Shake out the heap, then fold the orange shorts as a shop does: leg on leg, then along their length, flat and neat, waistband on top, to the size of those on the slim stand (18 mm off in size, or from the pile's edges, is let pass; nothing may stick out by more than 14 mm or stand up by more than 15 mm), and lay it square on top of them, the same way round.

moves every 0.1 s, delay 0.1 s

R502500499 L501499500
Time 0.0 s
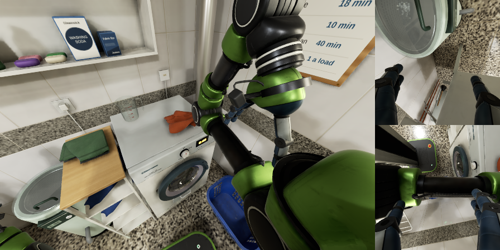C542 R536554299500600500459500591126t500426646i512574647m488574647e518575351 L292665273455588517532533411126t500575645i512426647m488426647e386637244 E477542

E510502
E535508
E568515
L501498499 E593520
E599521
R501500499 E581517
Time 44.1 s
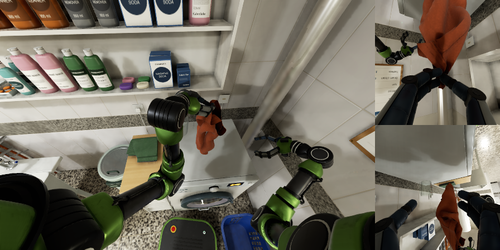C548 R594646342417550526470499405080t500451646i512548647m488548647e577654258 L520577344575550543456489589000t500513643i512500645m488500645e480636296 E505548

L499572498
L497536497
L496474497
L498430498
L500464500
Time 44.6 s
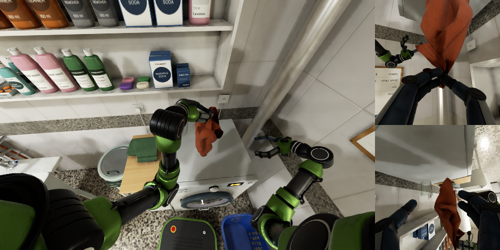C548 R594646343418550526470500405080t500451646i512548647m488548647e578654258 L520583345576549543456490589000t500513643i512500645m488500645e479639294 E505548

L501525499
L499568498
L496534496
L495473496
L498430498
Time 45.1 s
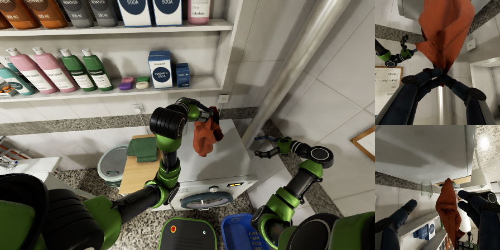C548 R594646342417550526470499405080t500451646i512548647m488548647e577654257 L520589344575550543456490589000t500513643i512500645m488500645e472645286 E505548

L501464500
L502525500
L499570498
L496545496
L494499495
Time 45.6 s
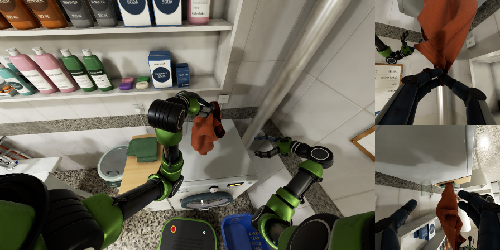C548 R593646342417550526470499405080t500451646i512548647m488548647e576654257 L520587344575550543456490589000t500513643i512500645m488500645e471646285 E505548

L497474497
L500477500
hold
hold
hold
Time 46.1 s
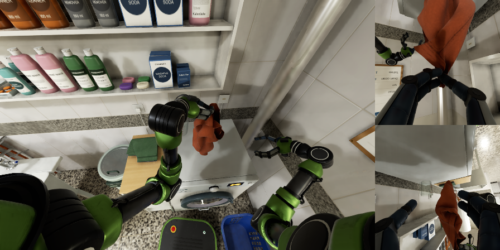C548 R594646342417550526470499405080t500451646i512548647m488548647e577654257 L520583344575550543456490589000t500513643i512500645m488500645e476641291 E505548

L497498497
hold
hold
hold
hold
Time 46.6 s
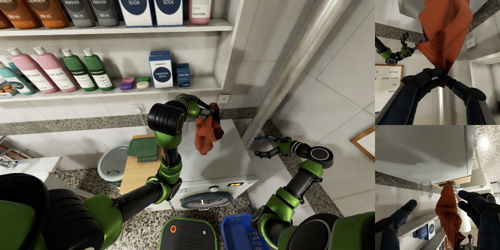C548 R594646343417550526470499405080t500451646i512548647m488548647e577654258 L520583344575550543456490589000t500513643i512500645m488500645e476641291 E505548

L499499499
hold
hold
hold
hold
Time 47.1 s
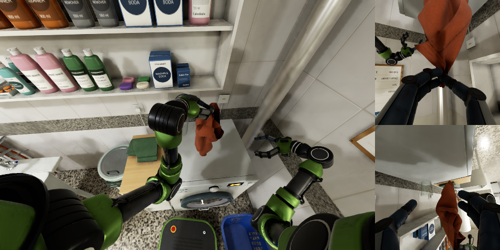C548 R594646342417550526470499405080t500451646i512548647m488548647e577654258 L520583344575550543456490589000t500513643i512500645m488500645e476641291 E505548

hold
hold
hold
hold
hold
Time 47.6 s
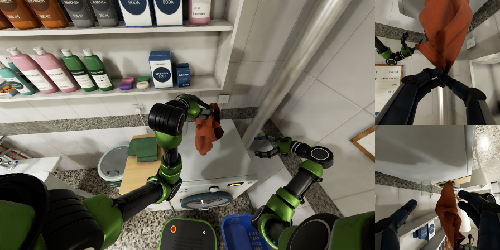C548 R594646342417550526470499405080t500451646i512548647m488548647e577654258 L520583344575550543456490589000t500513643i512500645m488500645e476641291 E505548

hold
hold
hold
hold
hold
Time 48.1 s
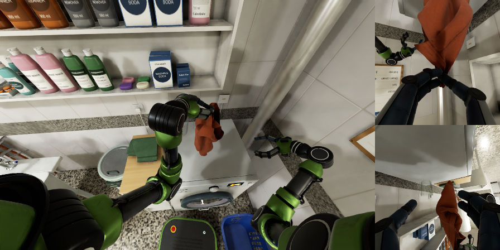C548 R594646342417550526470499405080t500451646i512548647m488548647e577654258 L520583344575550543456490589000t500513643i512500645m488500645e476641291 E505548

hold
hold
hold
hold
hold
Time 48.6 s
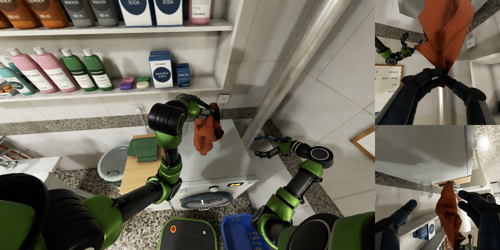C548 R594646342417550526470499405080t500451646i512548647m488548647e577654258 L520583344575550543456490589000t500513643i512500645m488500645e476641291 E505548

hold
hold
hold
R486487495501500501500
R473475492501501502500
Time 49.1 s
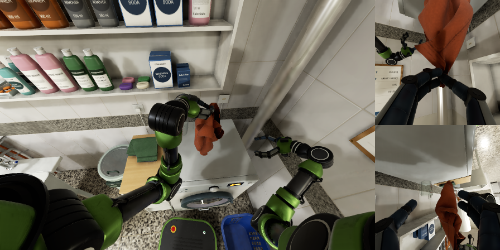C548 R593645342417550526469499405080t500451646i512548647m488548647e577655257 L520583344575550543456490589000t500513643i512500645m488500645e476641291 E505548

R462465488
R458460487501502502500
R457459486501501502500
R457459486501501503500
R457459487501501503500
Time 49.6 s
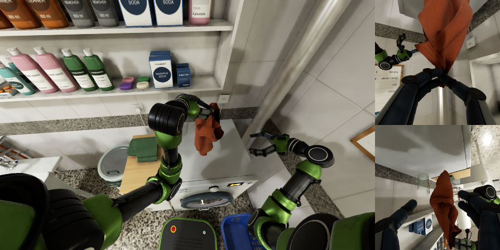C548 R580633338417548528468500405080t500451646i512548647m488548647e573656255 L520583344575550543456490589000t500513643i512500645m488500645e476641291 E505548

R457459487501501503500
R456458487501501503500
R456458486501501503500
R456458486501501503500
R458461487501501503500
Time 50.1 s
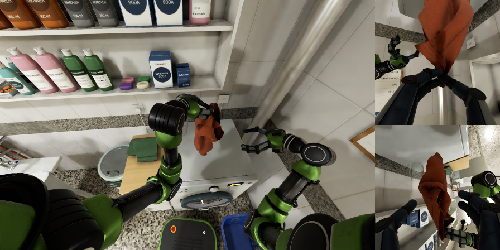C548 R562616333416544530466500406080t500451646i512548647m488548647e569657255 L520583344575550543456490589000t500513643i512500645m488500645e476641291 E505548

R469471490501501502500
hold
hold
R497497498
hold
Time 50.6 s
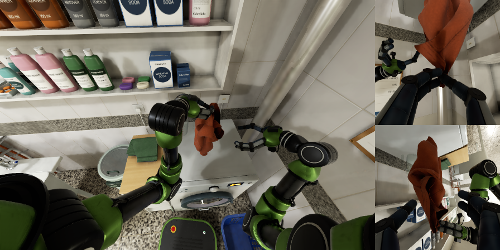C548 R555608331415543532465500406080t500451646i512548647m488548647e569656257 L520583344575550543456490589000t500513643i512500645m488500645e476641291 E505548

hold
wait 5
R493500501505501503500t500506500i500493500m500493500
R486500503510501506500t500511500i500489500m500489500
R480501504515501508500i500489500m500489500
R478501505517501509500t500511500i500488500m500488500
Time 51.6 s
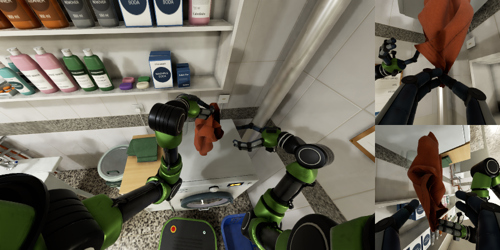C548 R553609332414538534465504407066t500458646i512541647m488541647e567657255 L520583344575550543456490589000t500513643i512500645m488500645e476641291 E505548

R477501506518502509500t500512500i500488500m500488500
R477501506517502510500t500512500i500488500m500488500
R477501506517502510500t500513500i500488500m500488500
R479501506516501510500t500509497i500493498m500493498
R484501504512501507500t500504500i500497500m500497500
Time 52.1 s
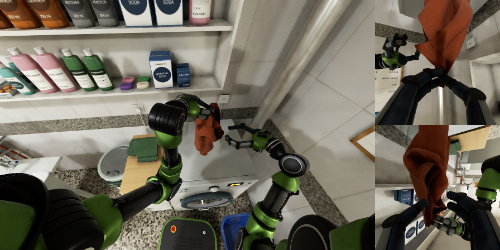C548 R544609335411516542461521410030t500476646i512523647m488523647e555660238 L520583345575550543456490589000t500513643i512500645m488500645e476641291 E505548

Rt500509497i500493498m500493498
Rt500517494i500487496m500487496
Rt500503499i500497499m500497499
Rt500494503i500504502m500504502
Ri500507503m500507503
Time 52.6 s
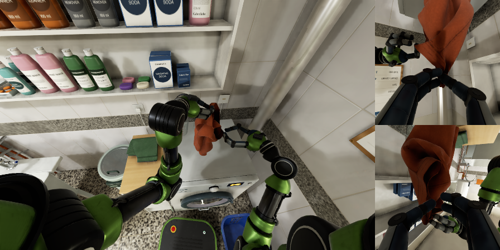C548 R542609336411510544460525412011t500487642i512515644m488515644e554660234 L520583345575550543456490589000t500513643i512500645m488500645e476641291 E505548

R499499498501501500500t500491502i500507502m500507502
R497499498503505501500t500494500i500506500m500506500
R495499497505510502500
R493499497507514502500
R492499496508516502500t500499500i500501500m500501500
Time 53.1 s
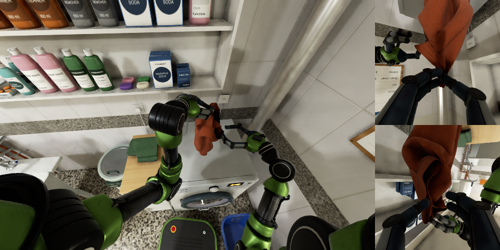C548 R541609335414507551453528416033t500475645i512525646m488525646e551659228 L520583345575550543456490589000t500513643i512500645m488500645e476641291 E505548

R492498496508516502500
R493498496508516503500
R493499497508516503500
R493500497508516503500
R495499497507512502500
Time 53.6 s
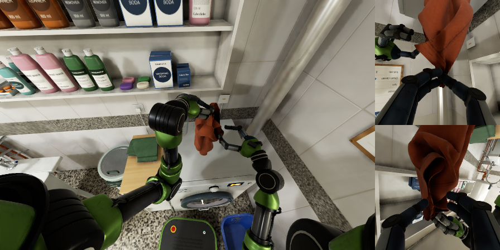C548 R539608335427498568435533431034t500474645i512525646m488525646e548656212 L520583345575550543456490589000t500513643i512500645m488500645e476641291 E505548

R496499497
R498499498
hold
hold
hold
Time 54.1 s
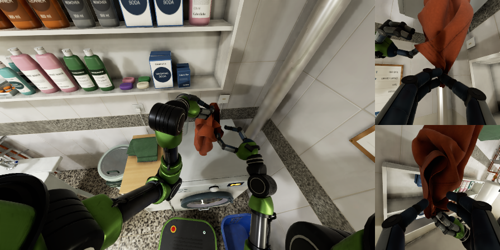C548 R538608335431495572431535437034t500474645i512525646m488525646e549655207 L520583345575550543456490589000t500513643i512500645m488500645e476641291 E505548

hold
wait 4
R496499501
R493499502
R491499504
R490499505
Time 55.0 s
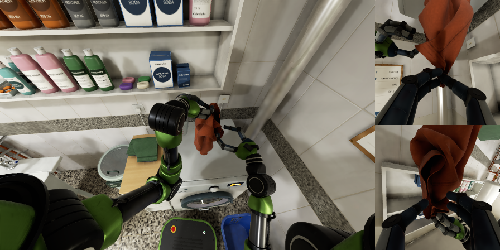C548 R537608336431495572431535437034t500474645i512525646m488525646e550655208 L520583345575550543456490589000t500513643i512500645m488500645e476641291 E505548

R489499506
R489499506
R489499506
R490499505
R492499504
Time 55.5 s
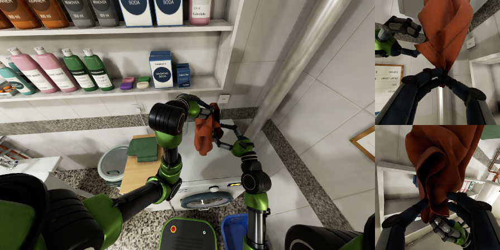C548 R533608338431495572431535437034t500474645i512525646m488525646e552655210 L520583345575550543456490589000t500513643i512500645m488500645e476641291 E505548

hold
R497500500
hold
hold
hold
R499499502t500502500i500498500m500498500
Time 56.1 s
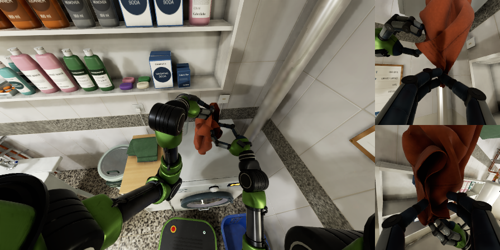C548 R532608339431495572431535437034t500474645i512525646m488525646e554656211 L520583345575550543456490589000t500513643i512500645m488500645e476641291 E505548

R498498505t500504500i500496500m500496500
R498497508t500504500i500496500m500496500
R497497508t500504500i500496500m500496500
Rt500504500i500496500m500496500
Rt500504500i500496500m500496500
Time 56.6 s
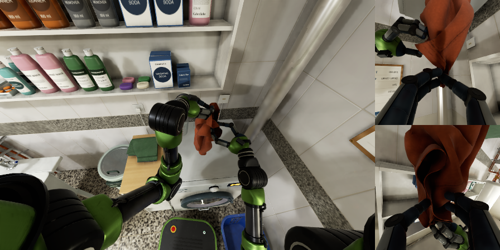C548 R531607342431495572431535437024t500479645i512520646m488520646e554657214 L520583345575550543456490589000t500513643i512500645m488500645e476641291 E505548

R499499500t500504500i500496500m500496500
Rt500504500i500496500m500496500
Rt500504500i500496500m500496500
Rt500504500i500496500m500496500
Rt500504500i500495500m500496500
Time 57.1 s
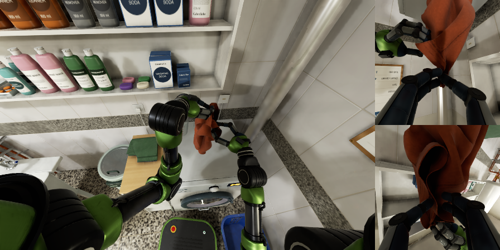C548 R531607342431495572431535437013t500485645i512515646m488515646e554657215 L520583345575550543456490589000t500513643i512500645m488500645e476641291 E505548

Rt500504500m500496500
Rt500504500i500495500m500496500
Rt500504500i500495500m500495500
Rt500504500i500495500m500495500
Rt500504500i500495500m500495500
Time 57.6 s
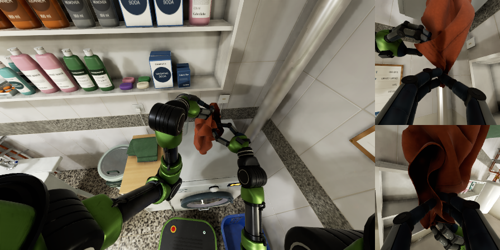C548 R531607342431495572431535437000t500491645i512508647m488508647e554657215 L520583345575550543456490589000t500513643i512500645m488500645e476641291 E505548

Rt500505500i500495500m500495500
Rt500505500i500495500m500495500
Rt500506500i500494500m500494500
Rt500507497i500493497m500494498
Rt500521489i500482491m500484492
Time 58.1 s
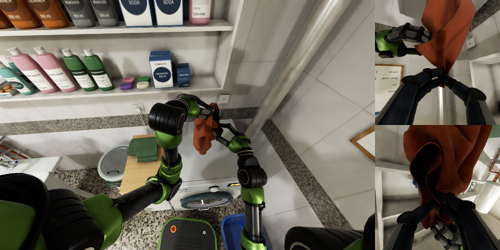C548 R531607342431495572431535437000t500493647i512506649m488505648e554657215 L520583345575550543456490589000t500513643i512500645m488500645e476641291 E505548

Rt500532479i500473485m500474485
Rt500535476i500470483m500472483
hold
Ri500471483
hold
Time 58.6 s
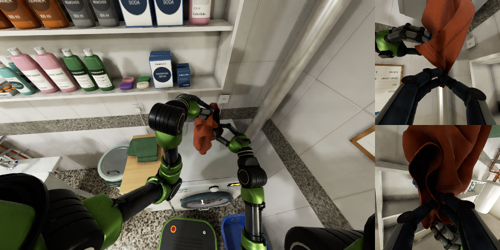C548 R531607342431495572431535437000t500494646i512505648m488504647e554657215 L520583345575550543456490589000t500513643i512500645m488500645e476641291 E505548

hold
hold
hold
hold
hold
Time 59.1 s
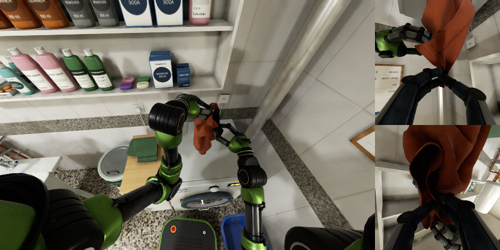C548 R531607342431495572431535437000t500494646i512505648m488504647e554657215 L520583345575550543456490589000t500513643i512500645m488500645e476641291 E505548

hold
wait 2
R502496508496501496500 L499499506
R505492517492502493500 L498499513
R507489526489502490500 L497499520
R508488529488503488500 L496500523
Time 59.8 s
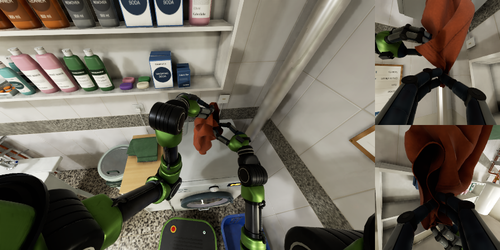C548 R531607345431499573432535436000t500494646i512505648m488504647e554658219 L520583346575550543456490589000t500513643i512500645m488500645e476641292 E505548

R509488530488503488500 L496500524
R509487529488503487500 L497499523
R509487529487503487500 L497499522
R509487528487503487500 L497499521
R510486523488503486500 L497501517
